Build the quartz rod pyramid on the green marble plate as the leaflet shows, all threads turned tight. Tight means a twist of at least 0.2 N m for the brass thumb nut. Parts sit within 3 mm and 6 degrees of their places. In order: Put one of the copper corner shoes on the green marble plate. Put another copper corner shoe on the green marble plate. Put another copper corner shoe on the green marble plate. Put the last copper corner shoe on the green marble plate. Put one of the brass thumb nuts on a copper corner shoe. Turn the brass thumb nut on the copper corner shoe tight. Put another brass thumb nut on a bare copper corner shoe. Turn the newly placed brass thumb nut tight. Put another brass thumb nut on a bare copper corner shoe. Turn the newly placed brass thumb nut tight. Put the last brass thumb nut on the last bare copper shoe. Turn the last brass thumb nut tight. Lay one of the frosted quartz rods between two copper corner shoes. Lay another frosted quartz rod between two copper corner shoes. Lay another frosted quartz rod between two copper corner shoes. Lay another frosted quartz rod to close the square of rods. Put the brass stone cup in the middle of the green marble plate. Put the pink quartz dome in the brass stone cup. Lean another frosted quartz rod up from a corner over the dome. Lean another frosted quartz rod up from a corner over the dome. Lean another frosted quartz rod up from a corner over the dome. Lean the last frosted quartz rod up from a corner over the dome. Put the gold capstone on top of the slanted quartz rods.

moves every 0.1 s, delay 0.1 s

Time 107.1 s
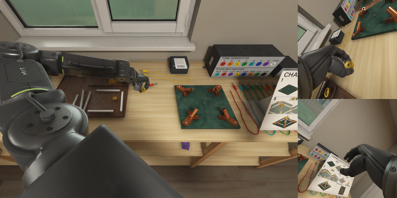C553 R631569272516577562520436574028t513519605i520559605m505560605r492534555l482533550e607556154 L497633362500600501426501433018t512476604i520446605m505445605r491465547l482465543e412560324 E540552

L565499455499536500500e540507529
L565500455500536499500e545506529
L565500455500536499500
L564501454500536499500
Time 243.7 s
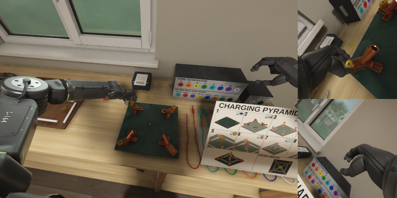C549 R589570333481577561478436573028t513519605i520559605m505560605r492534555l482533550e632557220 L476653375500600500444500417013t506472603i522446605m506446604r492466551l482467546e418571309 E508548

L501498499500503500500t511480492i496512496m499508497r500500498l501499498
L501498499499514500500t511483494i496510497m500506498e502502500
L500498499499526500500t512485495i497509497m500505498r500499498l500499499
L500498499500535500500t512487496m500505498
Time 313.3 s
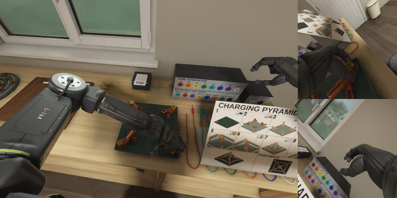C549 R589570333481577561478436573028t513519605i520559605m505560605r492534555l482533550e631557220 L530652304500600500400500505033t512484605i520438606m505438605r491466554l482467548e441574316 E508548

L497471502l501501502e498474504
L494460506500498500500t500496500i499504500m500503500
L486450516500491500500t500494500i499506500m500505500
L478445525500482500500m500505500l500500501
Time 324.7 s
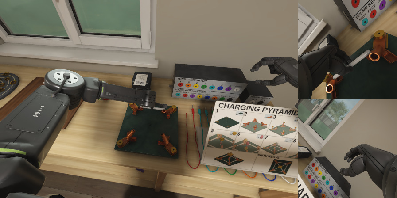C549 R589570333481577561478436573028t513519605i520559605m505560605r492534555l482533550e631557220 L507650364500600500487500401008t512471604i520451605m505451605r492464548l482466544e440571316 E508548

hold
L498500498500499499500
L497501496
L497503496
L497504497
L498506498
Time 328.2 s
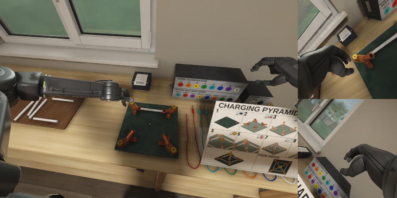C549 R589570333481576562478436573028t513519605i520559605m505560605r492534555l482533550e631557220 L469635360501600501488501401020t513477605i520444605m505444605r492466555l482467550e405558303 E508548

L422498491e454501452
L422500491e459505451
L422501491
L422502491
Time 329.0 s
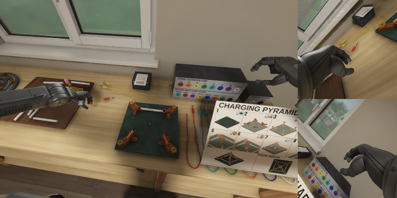C549 R589570333481576562478436573028t513519605i520559605m505560605r492534555l482533550e632557221 L421635355501600500487500401020t513477605i520444605m505444605r492466555l482467550e381559274 E508548

L422507491
L422508491
L422509491
L422511492
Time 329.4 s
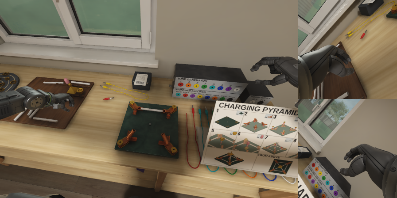C549 R589570333481577561478436573028t513519605i520559605m505560605r492534555l482533550e632557221 L397638353501600500486500401020t513477605i520444605m505444605r492466555l482467550e377560265 E508548

L424512492
L429513493
L437513493
L449513495501501501500
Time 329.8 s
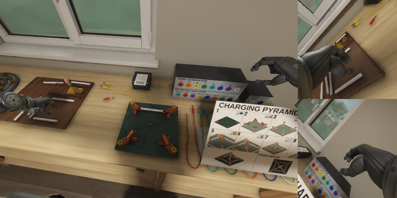C549 R589570333481577561478436573028t513519605i520559605m505560605r492534555l482533550e632557221 L373642350501600500486500401020t513477605i520444605m505444605r492466555l482467550e377561264 E508548

L462512496
L475511497
L485509498
L492506498
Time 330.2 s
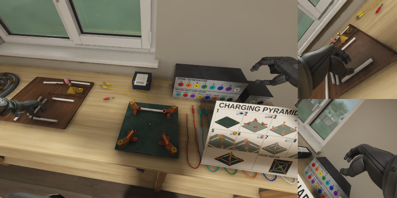C549 R589570333481577561478436573028t513519605i520559605m505560605r492534555l482533550e632557221 L359646349501600500485500401020t513477605i520444605m505444605r492466555l482467550e379564268 E508548

hold
hold
L500500499
hold
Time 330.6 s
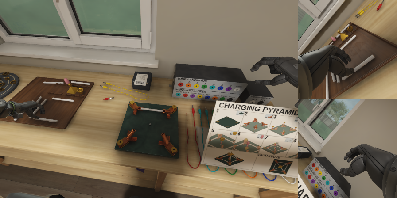C549 R589570333481577561478436573028t513519605i520559605m505560605r492534555l482533550e632557221 L357647349500600500485500401020t513477605i520444605m505444605r492466555l482467550e380565270 E508548

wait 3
L501499499
hold
hold
L501499499
hold
hold
L501507498
L501516498e504511504
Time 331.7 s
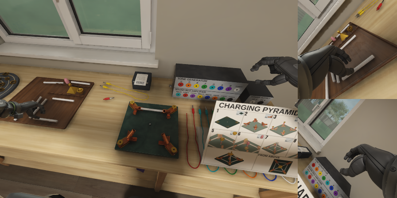C549 R589570333481577561478436573028t513519605i520559605m505560605r492534555l482533550e632557221 L357648349500600500485500401020t513477605i520444605m505444605r492466555l482467550e380566270 E508548

L501524499500499500500e506518507
L501526499
L501523499
L501518498t500496500i500503500m500503500
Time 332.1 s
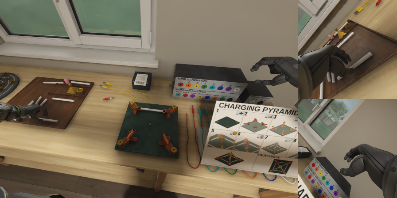C549 R589570333481577561478436573028t513519605i520559605m505560605r492534555l482533550e632557221 L357654349500600500486500401020t513477605i520444605m505444605r492466555l482467550e381570271 E508548

L501511499t500494500i500506500m500505500
L501506499
Lt500494500i500506500m500505500
L500501499t500494500i500506500m500505500
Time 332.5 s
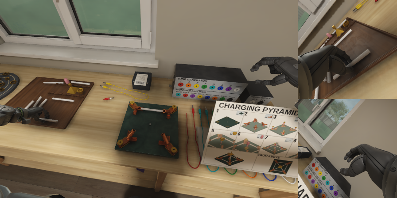C549 R589570333481577561478436573028t513519605i520559605m505560605r492534555l482533550e632557221 L358658349500600500486500401010t513472605i520449606m505449605r492466555l482467550e382573273 E508548

Lt500499500i500501500m500505500
Lt500495498i499503499m500501499
L500502499t501490497i499505498m500503498r500500498l500500498
L500501499t501490497
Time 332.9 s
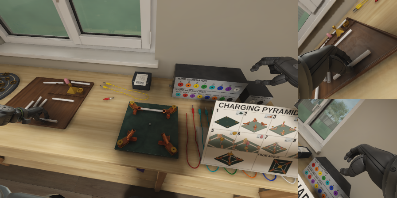C549 R589570334481577561478436573028t513519605i520559605m505560605r492534555l482533550e632557221 L357658349500600500486500401008t513472605i520451606m505451605r492466555l482467550e382573273 E508548

L500496499t501489497m500504498r500500497
L500491499l501500498e496498493
L500484499
L500479498i499505498r500500498l500500498
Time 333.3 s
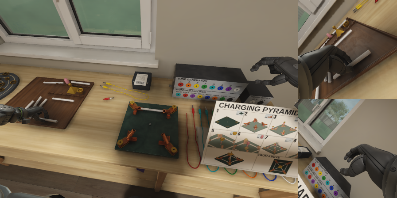C549 R589570333481577561478436573028t513519605i520559605m505560605r492534555l482533550e632557221 L358657349500600500486500401007t513471605i520451606m506451605r492466553l483467547e382573272 E508548

L500482498
L501488499
Lr500500498l500499499
hold
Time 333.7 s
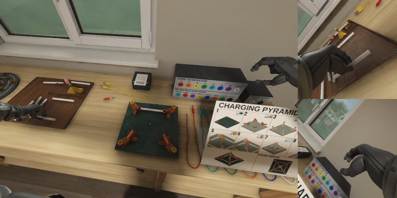C549 R589570333481577562478436573028t513519605i520559605m505560605r492534555l482533550e632557221 L358652349500600500486500401007t513471605i520451606m506451605r492466551l482467546e380570270 E508548

hold
hold
L506495499500501500500r499499499l500499499
L513491498500503500500
L526488497500506500500
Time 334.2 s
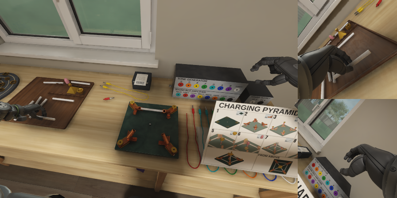C549 R589570333481577561478436573028t513519605i520559605m505560605r492534555l482533550e632557221 L358652349500600500486500401007t513471605i520451606m506451605r492466549l482466545e380569269 E508548

L538487496500510500500
L553486495500513500500
L563486494500516500500
L571486493500518500500
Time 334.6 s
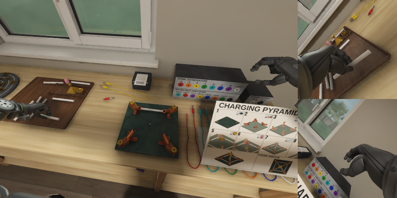C549 R589570333481577561478436573028t513519605i520559605m505560605r492534555l482533550e632557221 L370648348500600500476500403007t513471605i520451606m506451605r491465549l482465544e378565264 E508548

L574487493500519500500
L576488493500520500500
L577489493500520499500
L577490493500520499500
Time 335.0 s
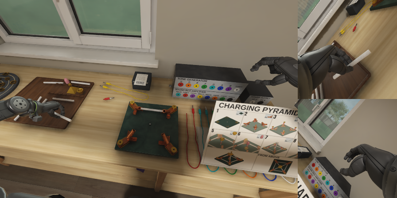C549 R589570333481577561478436573028t513519605i520559605m505560605r492534555l482533550e632557221 L389645346499600500459500409007t513471605i520451606m506451605r491465549l482465544e377563262 E508548

L577491493500519499500
L577492493500519499500
L576492493500519499500
L576492493500520499500
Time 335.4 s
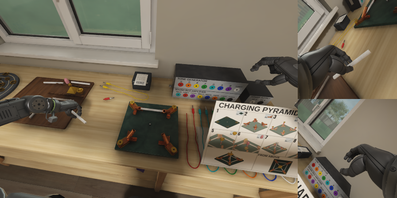C549 R589570333481577561478436573028t513519605i520559605m505560605r492534555l482533550e632557221 L413642345500600500442500419007t513471605i520451606m506451605r491465549l482465544e377564264 E508548

L576492493500520500500
L576493493500520500500e514508531
L576494492500519500500e518507536
L576494493500519500500e521508538
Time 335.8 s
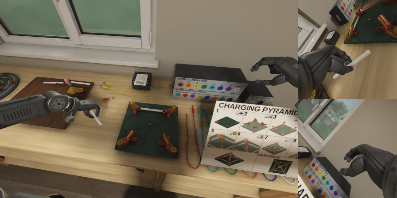C549 R589570333481577561478436573028t513519605i520559605m505560605r492534555l482533550e632557221 L436640343500600500426500433007t513471605i520451606m506451605r491465549l482465544e381567272 E508548

L576494493500519499500
L576494493500519499500
L575495492500519499500
L575495492500519500500
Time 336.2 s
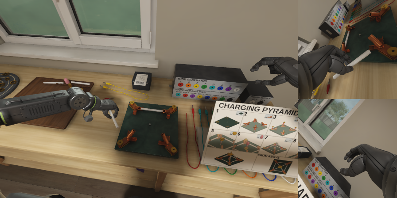C549 R589570333481577561478436573028t513519605i520559605m505560605r492534555l482533550e632557221 L460639341500600500414500449007t513471605i520451606m506451605r491465549l482465544e387570284 E508548

L575496492500519500500e542510543
L576496493500520500500e547509543
L576497493500520499500e552507542
L576497493500520499500
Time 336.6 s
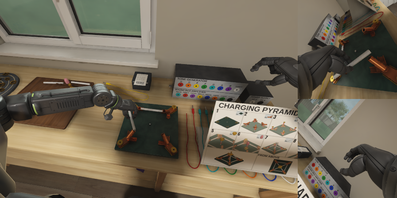C549 R589570333481577561478436573028t513519605i520559605m505560605r492534555l482533550e631557220 L483638339499600500405499468007t513471605i520451606m506451605r491465549l482465544e400573297 E508548

L575497493500519499500
L575498492500519499500
L575499492500519499500
L575502492500519499500
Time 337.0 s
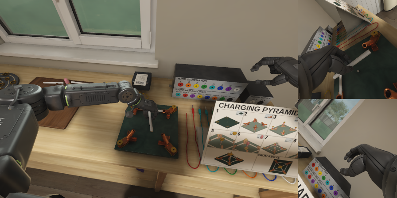C549 R589570333481577561478436573028t513519605i520559605m505560605r492534555l482533550e631557220 L507637337500600499401500489007t513471605i520451606m506451605r491465549l482465544e417576308 E508548

L571506493500518499500
L552516495501514500500e556513508
L529525497
L507529499
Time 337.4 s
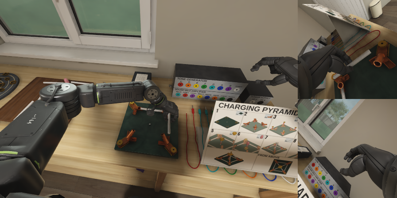C549 R589570333481577561478436573028t513519605i520559605m505560605r492534555l482533550e631557220 L530640335499600499400500510007t513471605i520451606m506451605r491465549l482465544e440581314 E508548

L493528501
L489522501500500499500
L490516501
L494509500
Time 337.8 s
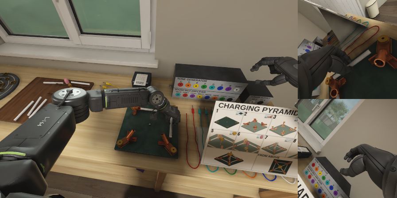C549 R589570333481577561478436573028t513519605i520559605m505560605r492534555l482533550e631557220 L529648336500600499401500512007t513471605i520451606m506451605r491465549l482465544e441586312 E508548

hold
hold
Lt502490497r500499499
hold
